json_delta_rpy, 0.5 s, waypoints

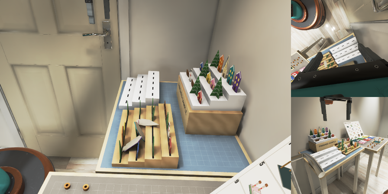R 396 489 333, 0 0 -100, 0 100 0, 110. Camera 837 -243 475, -26 81 -53, 95 32 2

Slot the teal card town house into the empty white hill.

{"arm": {"position": {"x": 137.6, "y": -124.0, "z": -40.2}, "rotation": {"roll": 0.1, "pitch": -0.1, "yaw": 8.5}}}
